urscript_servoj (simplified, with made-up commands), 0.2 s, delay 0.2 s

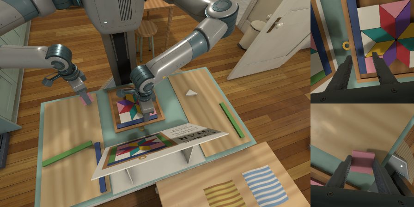R joints 88 57 -99 137 -99 84 -30, 427 -258 61, 1 0 -100, -94 -35 -1, 52. L joints 98 13 -109 92 96 -73 -13, 602 -1 66, 1 1 -100, -100 1 -1, 50. Torso joints 708. Base. Camera 903 -83 701, -47 20 -86, 31 95 5
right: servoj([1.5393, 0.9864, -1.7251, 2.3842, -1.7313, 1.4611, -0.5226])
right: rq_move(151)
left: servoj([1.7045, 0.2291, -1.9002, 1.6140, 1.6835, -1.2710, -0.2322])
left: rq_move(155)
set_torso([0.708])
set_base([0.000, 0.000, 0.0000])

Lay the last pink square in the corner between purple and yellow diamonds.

right: servoj([1.5437, 0.8310, -1.6873, 2.4162, -1.7508, 1.4964, -0.2086])
right: rq_move(171)
left: servoj([1.7483, 0.4849, -1.9293, 1.8621, 1.6403, -1.2602, -0.2934])
set_torso([0.709])
set_base([0.000, 0.000, -0.0004])
